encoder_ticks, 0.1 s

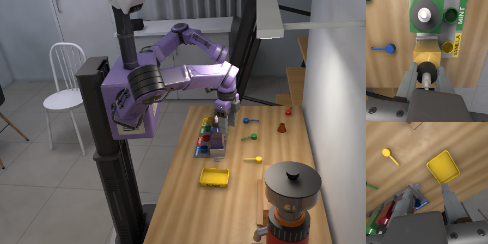R joints 153 43 37 120 -28 -85 108, 420 -201 231, 0 0 -100, -56 -83 0, 50. L joints 114 61 70 125 -48 -102 -16, 412 208 163, 0 0 -100, -95 32 0, 33. Torso joints 705. Base. Camera 370 -1279 905, -9 86 -51, 99 5 -10
3791,2537,2469,3411,1726,1084,3280,50,3340,2745,2850,3465,1497,887,1869,33,705,0,0,2048

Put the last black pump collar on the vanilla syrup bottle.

3791,2536,2470,3410,1726,1084,3281,50,3286,2756,2902,3466,1492,859,1447,23,705,0,0,2048
